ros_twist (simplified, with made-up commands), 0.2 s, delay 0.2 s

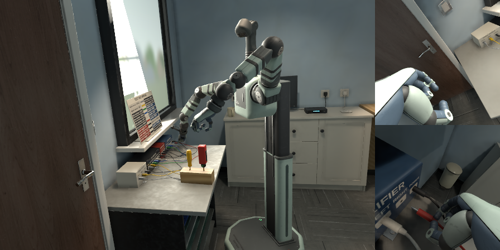R 412 -612 40, 44 -3 -90, -49 -85 -21, 0, tips 15 31 91, 16 45 92, 6 37 55, -8 35 49. L 478 381 406, -3 -17 -99, -99 16 0, 13, tips 14 -21 91, 14 -58 92, 6 -37 62, -8 -34 56. Base. Camera 778 1482 739, -20 -95 -25, -97 23 -8

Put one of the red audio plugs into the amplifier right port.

right_twist: {linear: {x: 0.027, y: -0.013, z: 0.000}, angular: {x: 0.00, y: 0.00, z: 0.00}}
right_gripper: {position: 0.000}
right_thumb: {thumb_x: 0.000, thumb_y: 0.000, thumb_z: 0.000}
right_index: {index_x: 0.000, index_y: 0.000, index_z: 0.000}
right_middle: {middle_x: 0.000, middle_y: 0.000, middle_z: 0.000}
right_ring: {ring_x: 0.000, ring_y: 0.000, ring_z: 0.000}
left_twist: {linear: {x: 0.000, y: 0.000, z: 0.000}, angular: {x: 0.00, y: 0.00, z: 0.00}}
left_gripper: {position: 0.014}
left_thumb: {thumb_x: 0.000, thumb_y: 0.000, thumb_z: 0.000}
left_index: {index_x: 0.000, index_y: 0.000, index_z: 0.000}
left_middle: {middle_x: 0.000, middle_y: 0.000, middle_z: 0.000}
left_ring: {ring_x: 0.000, ring_y: 0.000, ring_z: 0.000}
cmd_vel: {linear: {x: 0.000, y: 0.000}, angular: {z: 0.00}}
